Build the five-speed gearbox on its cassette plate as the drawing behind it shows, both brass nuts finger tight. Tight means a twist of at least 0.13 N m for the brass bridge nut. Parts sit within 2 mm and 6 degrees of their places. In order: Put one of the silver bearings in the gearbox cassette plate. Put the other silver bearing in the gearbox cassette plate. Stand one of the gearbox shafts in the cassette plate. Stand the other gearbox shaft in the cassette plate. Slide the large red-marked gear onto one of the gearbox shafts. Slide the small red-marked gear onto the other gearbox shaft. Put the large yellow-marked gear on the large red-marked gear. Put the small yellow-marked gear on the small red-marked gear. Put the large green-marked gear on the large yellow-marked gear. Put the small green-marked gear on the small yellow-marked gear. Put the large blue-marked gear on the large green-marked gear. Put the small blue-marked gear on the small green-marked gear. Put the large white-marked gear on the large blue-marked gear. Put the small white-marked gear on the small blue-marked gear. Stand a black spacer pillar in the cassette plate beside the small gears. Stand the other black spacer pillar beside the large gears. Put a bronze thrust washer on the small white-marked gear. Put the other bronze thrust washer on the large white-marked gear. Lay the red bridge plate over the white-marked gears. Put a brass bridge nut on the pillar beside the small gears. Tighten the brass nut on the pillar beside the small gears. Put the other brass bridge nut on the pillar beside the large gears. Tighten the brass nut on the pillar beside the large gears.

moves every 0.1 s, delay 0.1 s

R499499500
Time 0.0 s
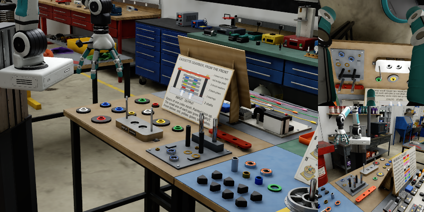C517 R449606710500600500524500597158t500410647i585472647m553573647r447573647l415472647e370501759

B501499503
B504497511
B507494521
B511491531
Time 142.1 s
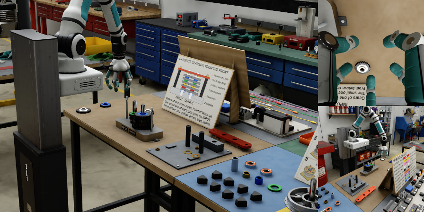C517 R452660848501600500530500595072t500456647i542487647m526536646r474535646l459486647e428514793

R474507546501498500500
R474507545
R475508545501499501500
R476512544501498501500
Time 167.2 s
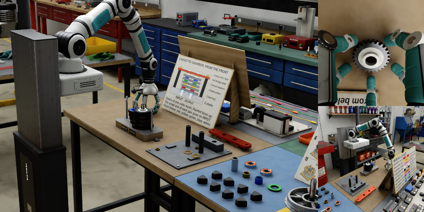C517 R490695860499600500524500597076t500453647i544485647m527537647r473537647l456486647e456549813

R499501499
R499501499r499501500
hold
Rt500503500i498501500m499498500r501499500l501501500
R499501499500500500500t500506500i495502500m497496500r503496500l505502500
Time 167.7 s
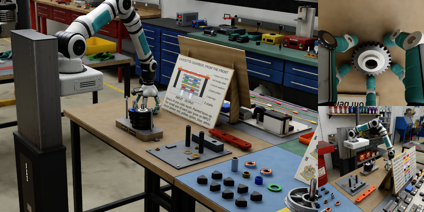C517 R490697860500600500524500597076t500453647i544485647m527537647r473537647l456485647e456550813

hold
Rt500506500i495502500m497496500r503496500
R500501498t500506500i495502500m497496500r503496500l505502500
Rt500506499i495502500m497496500r503496500
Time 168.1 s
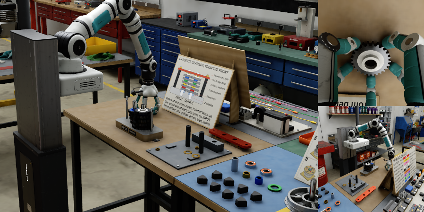C517 R490697860500600500524500597066t500459647i539487647m525534647r476533647l460487647e456550813

Rt500506499i495502500m497496500r503496500l505502500
Rt500501499i499500500m497496500r500499500l505502500
Rt500506498i493502498m496494498r504494498l506502498
Rt500516494i479507492m487483492r513482492l520506492
Rt500526489i467511483m479473483r520472483l532511483
Rt500528487i464512480m478470480r522470480l535511481
hold
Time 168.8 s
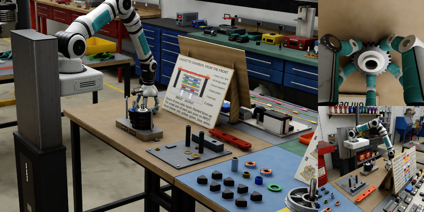C517 R490697860500600500524500597057t500464646i535489646m522530646r478530646l465489646e456550813

Ri466511481
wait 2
R499490498
R499478498
R499463495
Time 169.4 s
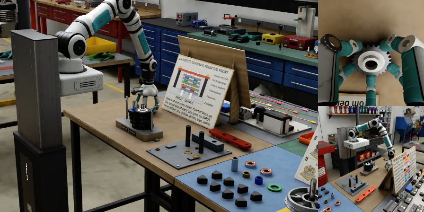C517 R490695860500600500524500597057t500464646i535488646m522530646r478530646l466489646e456549813

R498454489
R495454478
R493460467
R491468458
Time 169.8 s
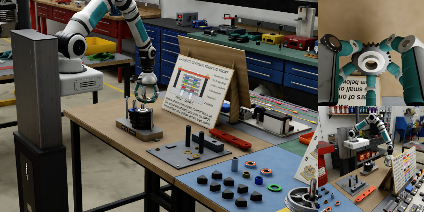C517 R489677854500600501524499597057t500464646i535488646m522530646r478530646l466489646e452535805

R489473454
R489476452
R489478451
R489478451499501500500
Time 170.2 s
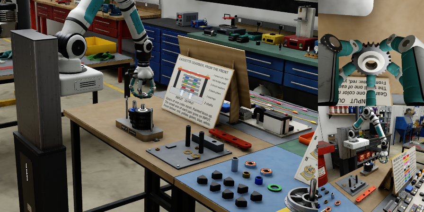C517 R484665834500600501524499597057t500464646i534488646m522530646r478530646l466489646e446520791

R489478451
R489478451
R489480452
R490486457
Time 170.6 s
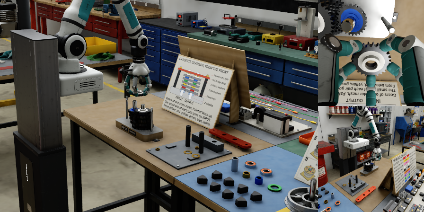C517 R479656813500600501525499597057t500464646i534488646m522530646r478530646l466489646e438510776

R492493465
R495503477
R498510488
R499509495
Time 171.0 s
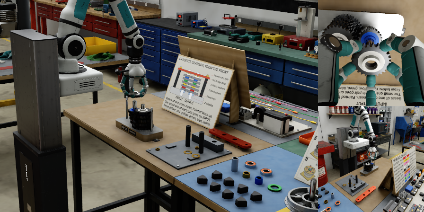C517 R476656800500600500525500597057t500464646i534488646m522530646r478530646l466489646e433506767

R500504497500501500500
hold
R499499498500500500500
hold
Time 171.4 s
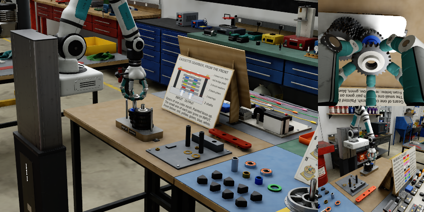C517 R476658799500600500526500597057t500464646i534488646m522530646r478530646l466489646e436507768

R500499499i466512481l534511481
R500500499
R500504499
R499509498
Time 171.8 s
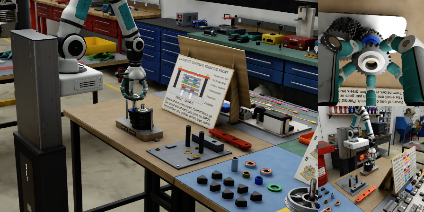C517 R476658799500600500526500597057t500464646i535489646m522530646r478530646l466489646e436507769

R499511498
R500512499
R500514499
R500515499
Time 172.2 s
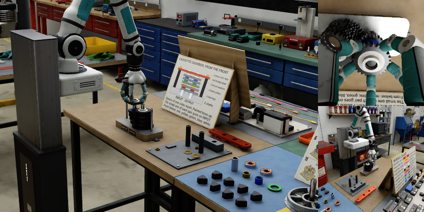C517 R476664799500600500526500597057t500464646i535489646m522530646r478530646l466489646e440509772

R500509499
hold
hold
R499500498t500520491i474510487m483477487r517476487l527508487
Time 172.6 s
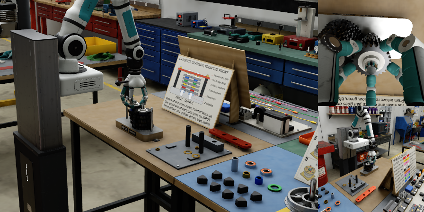C517 R476668799500600500526500597057t500464646i535489646m522530646r478530646l466489646e444511775

Rt500507498i490504497m494492497r506491497l510503497
Rt500499500i500500501m500500501r500500501l500500501
Ri500499500m501500500r499500500l499500500
R500499498t500499500i500500499r500500499l499499500
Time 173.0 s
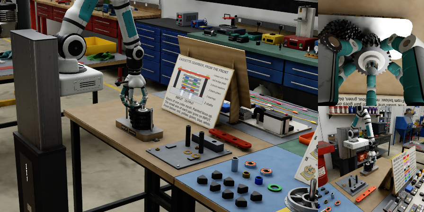C517 R476668799500600500526500597061t500462646i537488647m524532647r478532647l465489646e444512775

Ri500500499m499500499r500500499l499499500
Rt500497500i502499500m501502500r498502500l496498501
Rt500496500i504499500m502503500r497503500l494497500
Rl493497500
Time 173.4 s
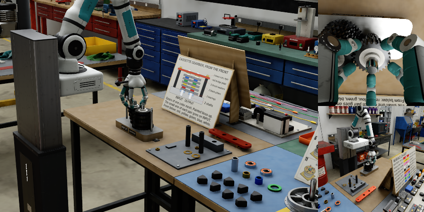C517 R476668799500600500526500597063t500461646i537488646m524532646r477532646l465489646e444511775

Rl493497501
Rr500501500l493497501
hold
hold
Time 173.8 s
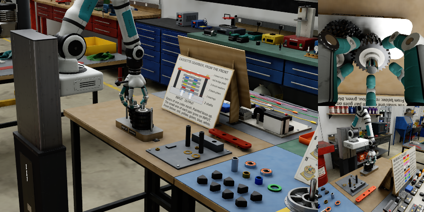C517 R476668799500600500526500597068t500458646i540487646m525534646r475534646l460487645e444511775

R500487499t500503500i498501500m498498500r501498500l501500501
R501473498t500506500i494502500m496495500r503495500l506501501
R506466492t500509500i491503500m494492500r505493500l510503500
R514467485500499500500t500511500i490503500m493491500r506491500l510503500
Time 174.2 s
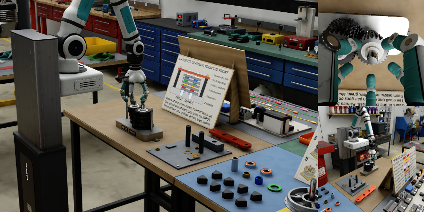C517 R477660799500600500526500597060t500462646i537488646m523531646r477531646l462487646e439508771

R525476477500497500500t500511500i489503500m493491500r506491500l510504500
R535486469500495500500t500504500i494502500m497496500r506492500l510503500
R540495465500495501500t500504500i496501500m497496500r503497500l504501500
R541501463499495500500i497501500r502498500l504501500
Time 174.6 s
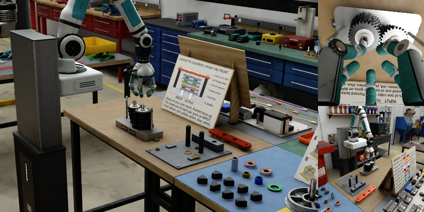C517 R489651788500600501521499598039t500473646i526491646m516522647r484522646l473491646e435505762

R540504463499495500500t500503499i496501499m497496499r502497499l503501499
R540504463500495500500t500509496i487504494m492489494r508489494l513504494
R541503463500495499500t500500501i499500500m499500500r500499500l501501500
R541503463499495499500t500502500i497501499m498497499r502497499l503501499
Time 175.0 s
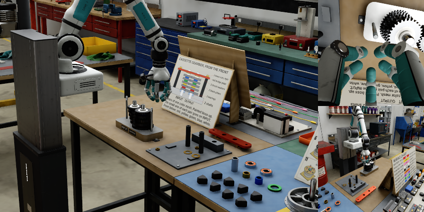C517 R507653772499600501513499599023t500479644i519494644m511515644r489516644l481493643e445508758

R540504463499495499500t500496502i506498503m504505503r496505503l495499503
R540505463499495499500i504499502
R539507463499495499500l497499502
R538510465499495499500
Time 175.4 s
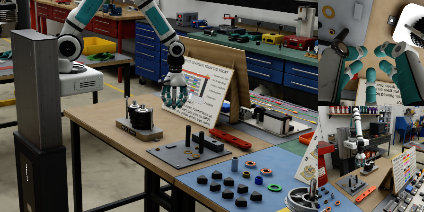C517 R525655756500600500506500600031t500476646i523492646m514519646r486519646l477493646e457514752

R532519471500496500500
R524526477500497500500
R514525487
R505518495
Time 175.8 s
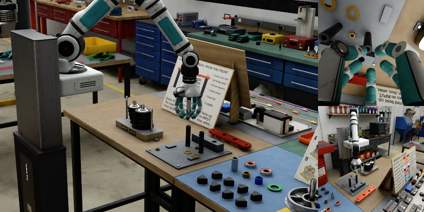C517 R538664744499600501500499600033t500476646i523492646m515520646r485520646l477492647e469524747

R500510499
R498504500
R499501500
hold
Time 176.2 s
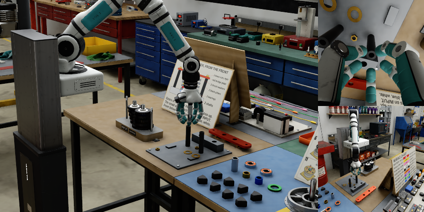C517 R538668744499600500500500600033t500476646i523492646m515520647r485520646l477492647e473527746

hold
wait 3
R498499501
hold
hold
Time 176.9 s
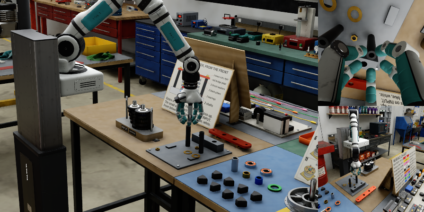C517 R538668744499600500500500600033t500476646i523492646m515520647r485520646l477492647e473527746

hold
R499508500
R499518500
R499522500
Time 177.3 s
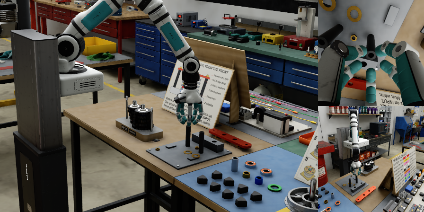C517 R538670744499600500500500600033t500476646i523492646m515520647r485520646l477492647e474528746

R499519499
R498511499
hold
hold
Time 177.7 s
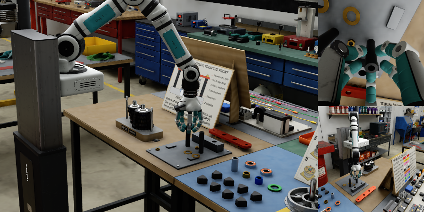C517 R538678744499600500500500600033t500476646i523492646m515520647r485520646l477492647e478533746

R499499500
Rt500502500i499500500m499499500r501499500l502500500
Rt500505500i496501500m497496500r503497500l505501500
Rl505502500
Rt500505500i496502500m497496500r503496500l505502500
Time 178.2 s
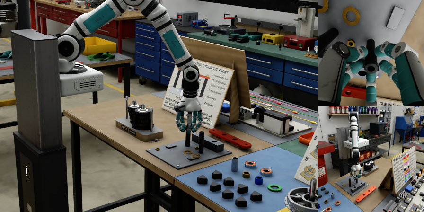C517 R538678744499600500500500600028t500479647i522493647m513518647r487518646l479493647e478533746

Rt500505500i495502500m497496500r502496500l505502500
Rt500505500m497496500r502496500l505502500
Rt500505500i495501500m497496500r503496500l505502500
Rt500499500i495502500m500500499r503496500l501500500
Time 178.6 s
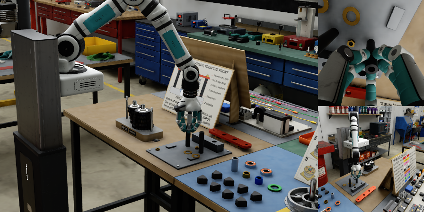C517 R538678744499600500500500600019t500484647i517495647m511514647r489514647l484495647e478533746

Rt500503498i496501498m497495497r502497498l505501497
Rt500510495i488504493m491488492r507490493l513504492
Rt500516491i481506486m487482487r512484487l521507486
Rt500517490i479507485m486481485r513482486l523508485
hold
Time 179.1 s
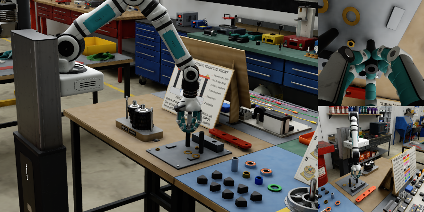C517 R538678744499600500500500600015t500485647i515495646m510513646r490513646l486495646e478533746

Ri480507487m486481486
Ri480506487l522507486
Rr514483486
hold
R499498500
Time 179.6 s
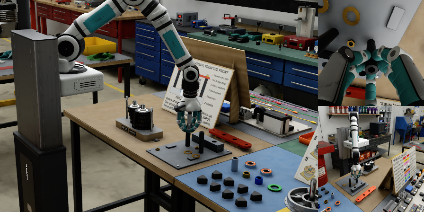C517 R538678744499600500500500600015t500486646i515495646m510513646r490513646l486495646e478533746

R499491500
R499482500
R499470500
R499460500
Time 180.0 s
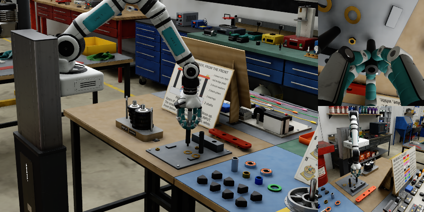C517 R538673744499600500500500600015t500486646i515495646m510513646r490513646l486495646e476531746

R497453501
R494453504500499500500
R486459512
R478467521500500500500
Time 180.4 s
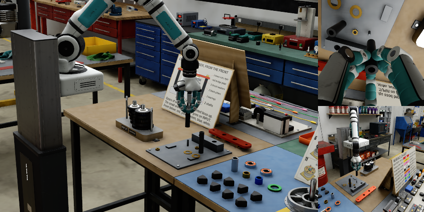C517 R537653745500600500499500600015t500486646i515495646m510513646r490513646l486495646e465520747

R470477529
R464485533
R462491535
R462493535
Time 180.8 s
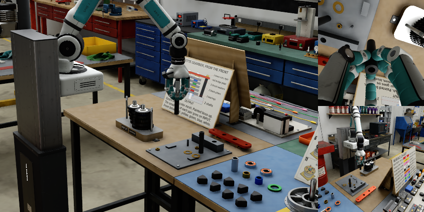C517 R523645759500600500500500600015t500486646i515495646m510513646r490513646l486495646e452511752

R462494535
R462494535
R462494535
R462494535
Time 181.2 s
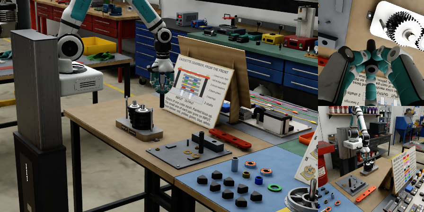C517 R507642775500600500500500600015t500486646i515495646m510513646r490513646l486495646e440506756

R462494535
R462494535l521508486
R463494535
R463494534
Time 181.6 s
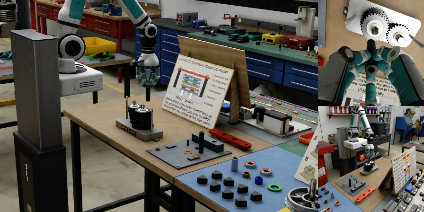C517 R490640790501600499500501600015t500486646i515495646m510513646r490513646l486496646e429503758

R463494534
R463494535
R466495532
R471496528
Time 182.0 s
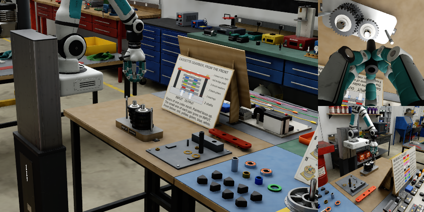C517 R474638806501600499500501600015t500486646i515495646m510513646r490513646l486496646e421502759

R480496520
R488497512
R494498505
R497499502
